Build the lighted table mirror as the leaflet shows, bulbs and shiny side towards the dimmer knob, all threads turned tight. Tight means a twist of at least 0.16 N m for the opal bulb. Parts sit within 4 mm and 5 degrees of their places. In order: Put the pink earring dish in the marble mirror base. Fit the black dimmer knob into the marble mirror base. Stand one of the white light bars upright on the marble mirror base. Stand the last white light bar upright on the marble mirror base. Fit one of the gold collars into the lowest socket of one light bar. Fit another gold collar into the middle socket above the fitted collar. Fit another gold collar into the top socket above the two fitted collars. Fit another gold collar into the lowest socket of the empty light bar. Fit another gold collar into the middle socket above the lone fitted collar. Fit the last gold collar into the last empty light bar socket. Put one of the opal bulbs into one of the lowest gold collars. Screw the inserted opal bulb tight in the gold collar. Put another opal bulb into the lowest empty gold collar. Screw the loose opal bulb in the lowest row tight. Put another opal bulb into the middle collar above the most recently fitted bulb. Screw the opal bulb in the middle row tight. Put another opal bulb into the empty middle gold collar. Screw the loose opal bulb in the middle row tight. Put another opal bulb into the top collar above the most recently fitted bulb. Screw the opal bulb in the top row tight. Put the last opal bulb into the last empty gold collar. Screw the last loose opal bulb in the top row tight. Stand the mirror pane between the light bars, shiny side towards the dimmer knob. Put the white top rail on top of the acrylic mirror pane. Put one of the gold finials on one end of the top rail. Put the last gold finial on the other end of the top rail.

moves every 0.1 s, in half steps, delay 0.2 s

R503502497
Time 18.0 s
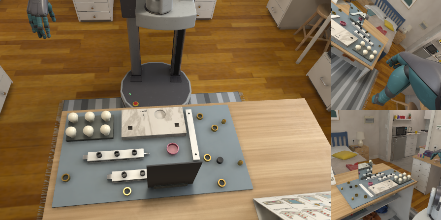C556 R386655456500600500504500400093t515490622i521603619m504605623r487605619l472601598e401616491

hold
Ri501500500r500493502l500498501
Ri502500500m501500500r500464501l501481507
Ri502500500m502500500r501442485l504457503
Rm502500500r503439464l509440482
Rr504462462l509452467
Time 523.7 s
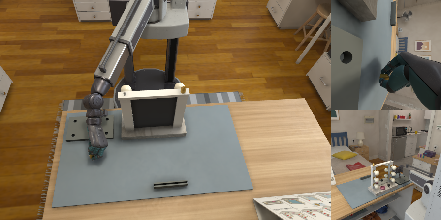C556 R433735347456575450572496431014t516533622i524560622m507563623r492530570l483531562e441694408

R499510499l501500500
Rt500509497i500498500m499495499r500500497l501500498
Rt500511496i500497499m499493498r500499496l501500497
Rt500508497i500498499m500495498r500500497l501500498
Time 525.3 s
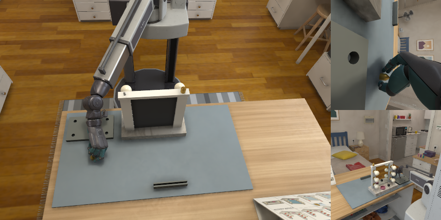C556 R433736347456575451572496431035t515523622i523571622m507574623r492530574l482532565e441695408

Ri502508501r500501502l500500504
Ri502505501
Ri502504501l500500502
Ri502503501l500500501
Ri502502502
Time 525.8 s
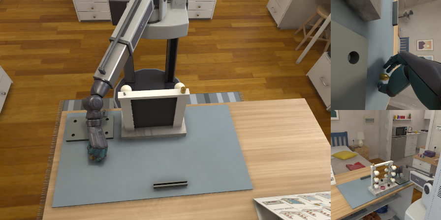C556 R433736347456575450572496431040t515521622i524579622m507574623r492531578l482532570e441695408

Ri502501501
Ri502501501
Ri502501500
R498506496503502497500i502500500
R497500494510506490500
R494494492521512478500i501499500
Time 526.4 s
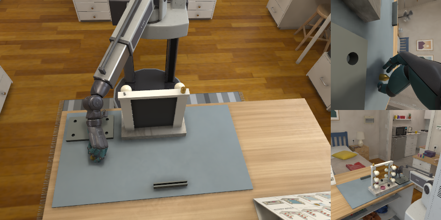C556 R433736347457576451572495430039t515521622i524577623m507574623r492531578l482532570e441695408

R494490489532522464500i500498500
R491490489540528452500i499497500
R488494489541530448500i499498500
R490500488538528451500i499499500
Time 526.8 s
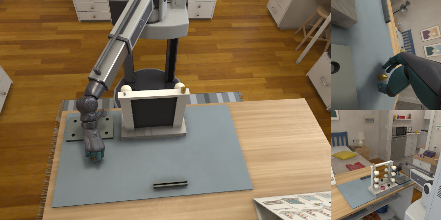C556 R432734346473593474559495420039t515521622i525575623m507574623r492531578l482532570e435687398

R493504490530522462500
R493502493521514475500
R496502496511506488500
R500504497503502497500
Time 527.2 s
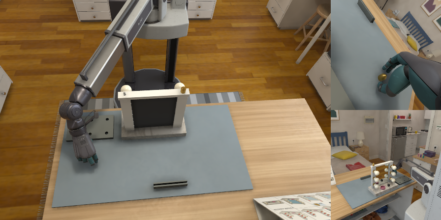C556 R431734345499600499544500410038t515521622i524574623m507574623r492531578l482532570e426685388

hold
hold
R501512499t500501500i500498500m500497500
R503518500t500505500i500494500m500494500
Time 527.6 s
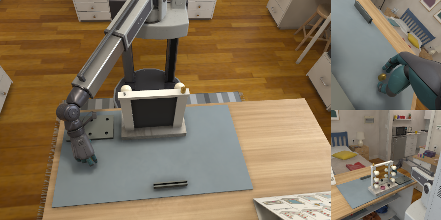C556 R431734345500600500543500410038t515521622i524574623m507574623r492531578l482532570e425685387

R501514499t500508500i500491500m500491500
Rt500511500i500489500m500494500
Rt500509500i500494500m500494500
Rt500503500i500496500m500495500
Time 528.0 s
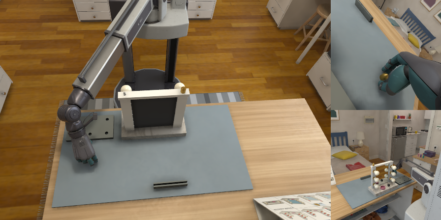C556 R432736345500600500544500410022t515529622i524566623m507566623r492531578l482532570e425686387

Rt500499500i499500500m500499500
Rt500504498i499497499m499497498r500500499l501500500
Rt500508497i499496499m499496498r500499496l501499497
Rt500507498i500496499l502499496
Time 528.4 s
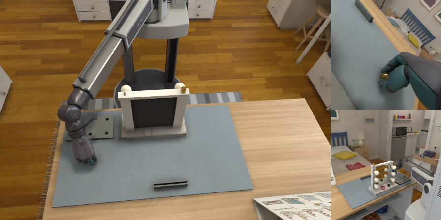C556 R432736345500600500544500410016t515532622i523562623m506563623r492531578l482532570e425686387

Ri500496499r500499496
Rt501507498m500496499r500499496l502499496
R500500500t501509497i499495499m500495498r500499496l501499496
R500480500r500499496l501499496
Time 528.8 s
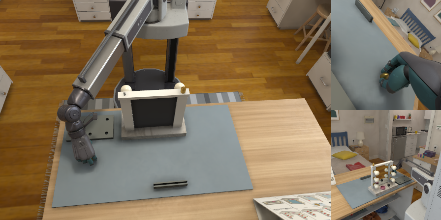C556 R432736345500600500544500410012t515533621i524560622m506562622r492530574l483531566e425686387

R501454499m500495498r500499496l501500497
R510424507r500499496l501500497
R523402516500502503500t501510497m500495498r500499496
R536394526502504504500t501511497i499494499m500494498r500499496l500500498
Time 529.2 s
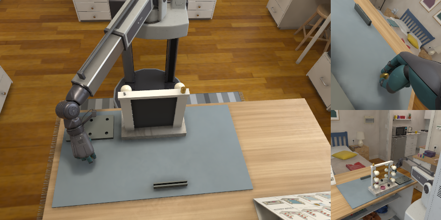C556 R433726346500600500544500410012t515534621i524560622m506561622r492529570l484530561e426677388

R546394533502504504500t501512496m500493498r500500496l500501499
R550394537500504503500i499493498l500501499
R550396537500506500500t501511496i499495499m500495498l500501499
R548396537499508499500t500508497i499497499m500496498r499500497
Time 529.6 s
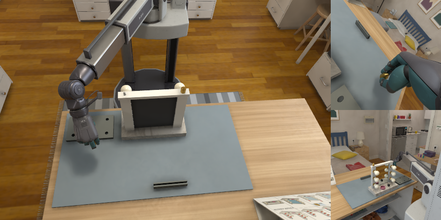C556 R442702354497600500541502409011t515534621i524559622m506561623r492528566l483530558e437656396

R549394536499508499500t500507498
R546394536499508499500t500505498i499497499m500497498r500501498
R548394537496508499500m500497499l501500501
R551400543497508497500i500498499r500501499l501500502
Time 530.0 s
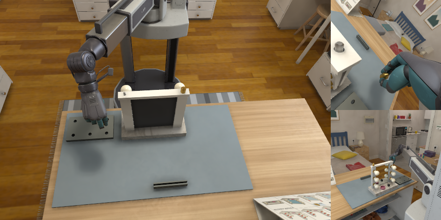C556 R452678362497600499535500406012t515534621i523560622m506561622r492528564l483531557e448636406

R552406550500508497500t500509497i500497499m500496498
R554420557501510496500t501510497i499496499m500495498l501500501
R553438561503510497500t501511497i499495499m500494498
R538476547504506498500t501512496i499493499m500493498
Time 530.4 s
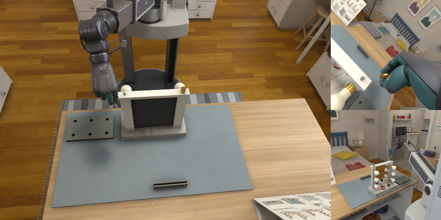C556 R464657373499600497528497404012t515534621i524560622m506561622r492529565l483531557e459619418

R522512526503504497500t501513496m500492497
R507528510503502497500t501511496m500494497r499500498l501500500
R501528501t500508497i499497499m500496498
R499518499t500506498i499498500m500497499
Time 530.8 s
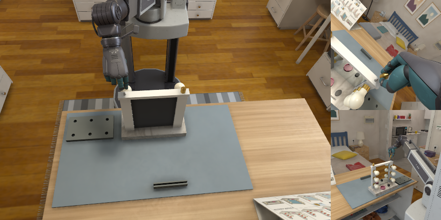C556 R470656381500600499524499403011t515534622i524559622m506561622r492529565l483531557e464618425

Rt500504499i499499500m500498500r500501499l500500502
Rt500503499r500501501l500500504
Ri500499500m500498499r500501503l501500505
R498504496t501502499i499500500m500499499r499500504l501501506
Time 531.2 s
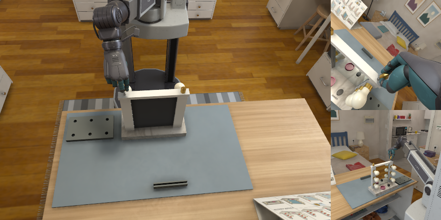C556 R470657381500600499525499403013t515533622i523560622m506562623r492529565l483531558e464620425

R498514496499500501500i500501500r499500504l501501505
R498522496t501504499i500499500m500498499l500501504
R498522496499500501500t501508498i500496499m500496499l501500502
R497518497t501513496i499493499m500493498r500500496l501500499
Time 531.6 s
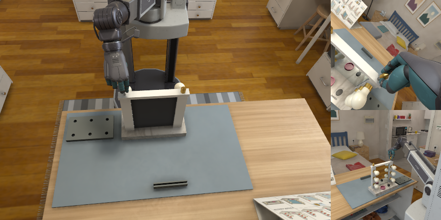C556 R470660381499600498525499403014t515533621i524561623m506562623r492530571l483531563e464622425

R499516499t501513495i499493498m500492497r500499496l501500496
R500514497r500499496
R500510497t500510497i499494499m499494498r500499496l501500497
Rt501511496m499494497r500500496l501500498
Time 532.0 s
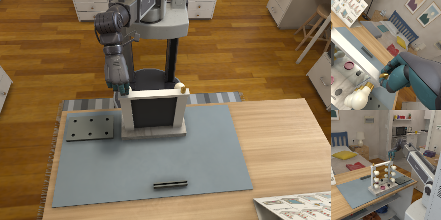C556 R470663381499600498525498403011t516534621i524559622m507561623r492529568l483531560e464624426

Rt501513495i498493498m499493497r500500496l501500498
Rt501511497i499495499m500494498
Rt500507498i499497499m500497499
R499510499t500506499l501500501
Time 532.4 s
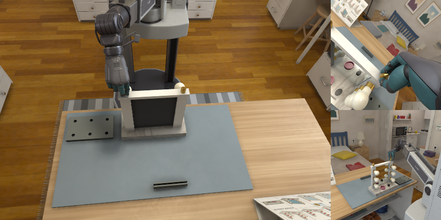C556 R470663381499600498525498403011t516534621i524559622m506561623r492529565l483531557e464625426

R499516499t500505499i499498500m500497499r500501500l501500502
R498514496t500504499i500499500m500498499r500501502l501500504
R498508496t500503499r500501503l501500505
Rm500499500r499500504l500501505
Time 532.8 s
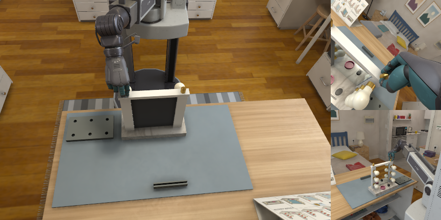C556 R470665381499600498525498403012t515533622i523560622m506561623r492529566l483531558e464626426

Rt500502499i499500500r499500504l500501505
Rr499500503l500501505
Rr500500503
Rt500501500m500499500r500500501
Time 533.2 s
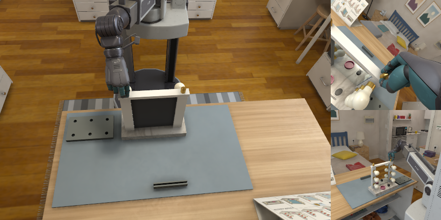C556 R470665381499600498525498403013t515532622i523560622m506561623r491530572l482531564e464626426

Rm500499500r500500499l500500499
Rt500499500m500501500r500500498l500500498
Ri500501500
Rt500499500m500502500
Rt500499500i500502500
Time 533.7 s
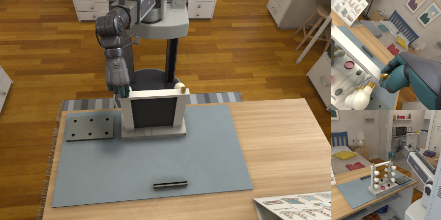C556 R470665381499600498525498403015t515531622i523561622m506562623r492530572l482531564e464626426

Rt500497500i500504500m500504500
Rt500494500i500508501m500507500r500500501l500500502
Rt500494500i501508500m500507500r500501503l500500504
Rl500500504
Rr500501503l501501504
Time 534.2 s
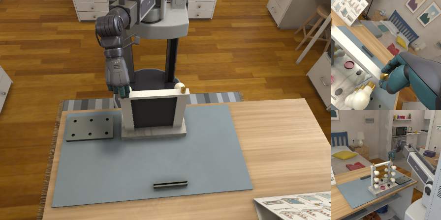C556 R470665381499600498525498403025t515527622i523567623m506568623r492530573l482531564e464626426

R500498497t500501500m500500499r500501503l500501502
R499478499t500497500i500503500m500503499l500501502
R499456501t500494500i500506500m500506500l500501502
R498434523t500490500i500509500m500509500l500500502
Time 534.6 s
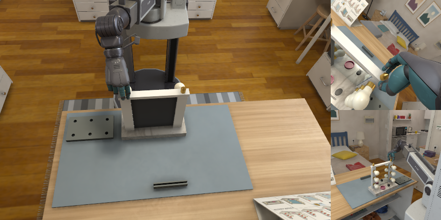C556 R470664381499600498525498403031t515525622i524571623m506571623r492531577l482532568e464625426

R494424547t500489500i500511500m500511500
R491434574t500491500i500509500m500509500
R490452589
R492470575
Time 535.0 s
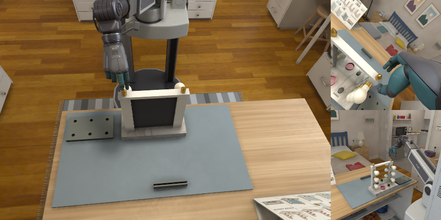C556 R469649388499600497524498403053t515514622i524582623m506582623r492532578l482532570e464612434

R494482550
R498492523
hold
hold
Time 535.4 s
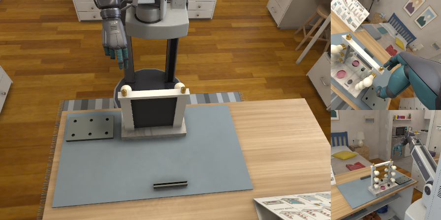C556 R467642403499600497525498403060t515510622i524585623m506585623r492532578l482532570e463608445

hold
hold
hold
hold
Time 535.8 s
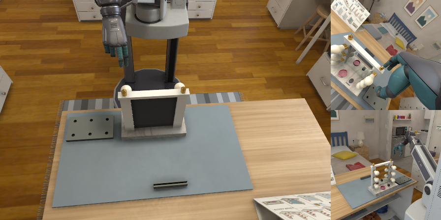C556 R468642403499600498525498403060t515510622i524585623m506585623r492532578l482532570e463608445

hold
hold
hold
hold
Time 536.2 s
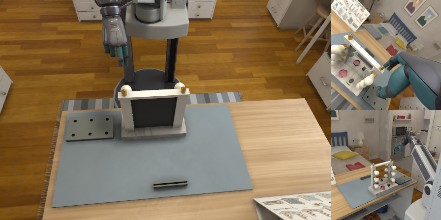C556 R468642403499600498525498403060t515510622i524585623m506585623r492532578l482532570e463608445

hold
hold
hold
hold
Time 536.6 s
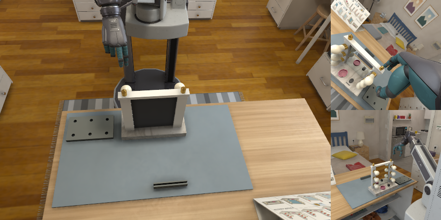C556 R468642403499600498525498403060t515510622i524585623m506585623r492532578l482532570e463608445

done
